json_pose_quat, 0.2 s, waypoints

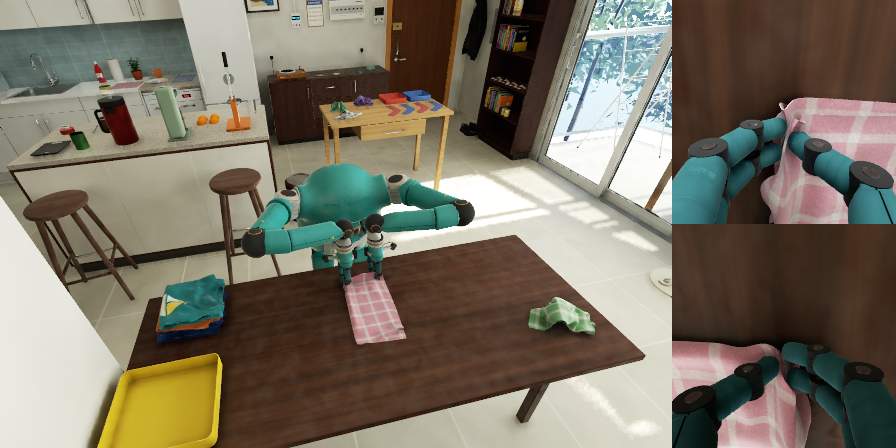R 365 -57 26, 4 -1 -100, -100 -1 -4, 2, tips 0 -12 144, 12 7 145, -12 9 145. L 361 62 28, 3 1 -100, 100 1 3, 1, tips 0 12 145, 12 -6 146, -12 -8 147. Base. Camera 1296 -240 959, -81 14 -58, 20 98 -5
{"right": {"position": [0.365, -0.057, 0.026], "rotation": [0.012, -0.710, 0.704, -0.018], "gripper": 0.002, "thumb": [0.000, -0.012, 0.144], "index": [0.012, 0.007, 0.145], "middle": [-0.012, 0.009, 0.145]}, "left": {"position": [0.361, 0.062, 0.028], "rotation": [0.008, 0.703, 0.711, 0.016], "gripper": 0.001, "thumb": [0.000, 0.012, 0.145], "index": [0.012, -0.006, 0.146], "middle": [-0.012, -0.008, 0.147]}, "base": [0.000, 0.000, 0.000]}

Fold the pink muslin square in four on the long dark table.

{"right": {"position": [0.360, -0.058, 0.028], "rotation": [0.011, -0.710, 0.704, -0.018], "gripper": 0.039, "thumb": [0.000, -0.030, 0.145], "index": [0.012, 0.027, 0.147], "middle": [-0.012, 0.029, 0.146]}, "left": {"position": [0.356, 0.063, 0.029], "rotation": [0.008, 0.704, 0.710, 0.015], "gripper": 0.039, "thumb": [0.000, 0.030, 0.145], "index": [0.012, -0.028, 0.146], "middle": [-0.012, -0.028, 0.146]}}
